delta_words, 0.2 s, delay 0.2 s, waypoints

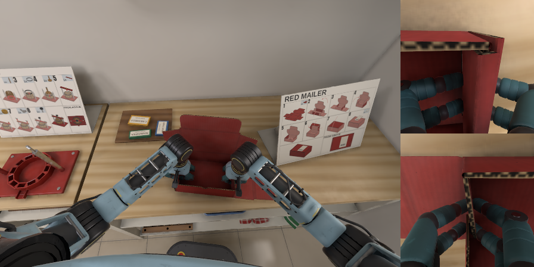R 131 665 269, 0 99 12, -99 -1 10, 0, tips 18 -1 128, 19 12 130, -19 7 128, -19 -7 128. L -89 685 287, -11 99 1, -99 -11 10, 4, tips 19 10 107, 19 -10 107, -19 -10 107, -19 10 107. Base. Head 6 54. Camera 690, 0 81 59, 100 0 0

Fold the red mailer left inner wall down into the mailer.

R down 2 near 1 tipright 1t500513493i500480491m500490495r500511495 L down 13 tipaway 0 close 4t500496498i500505497m500505497r500494496 B500500500 E499499
